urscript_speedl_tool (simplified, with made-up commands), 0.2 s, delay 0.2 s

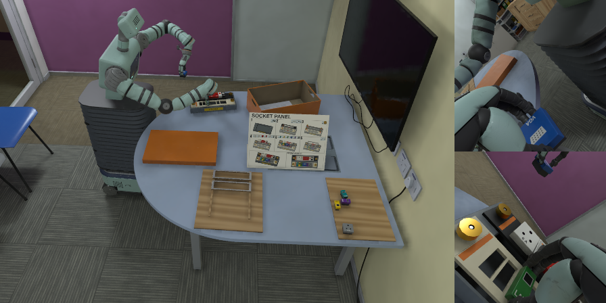R -105 1359 1922, 2 100 1, -15 -1 99, 37, tips 12 14 104, 19 64 105, 4 64 105. L -276 1287 2154, 0 100 -1, 27 0 96, 38, tips 13 -14 104, 21 -64 105, 5 -64 106. Base. Camera 1419, 1 68 73, 100 -2 0

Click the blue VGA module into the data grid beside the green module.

right: speedl(in_tool([0.003, 0.001, -0.052, 0.00, 0.00, 0.00]), a=5)
right: rq_move(124)
right: set_thumb([0.000, -0.007, 0.001])
right: set_index([0.001, 0.006, 0.001])
right: set_middle([0.001, 0.006, 0.002])
left: speedl(in_tool([-0.043, -0.027, 0.002, 0.01, 0.00, -0.09]), a=5)
left: rq_move(184)
left: set_thumb([0.000, 0.000, 0.000])
left: set_index([0.000, 0.000, 0.000])
left: set_middle([0.000, 0.000, 0.000])
set_base([0.000, 0.000, 0.00])
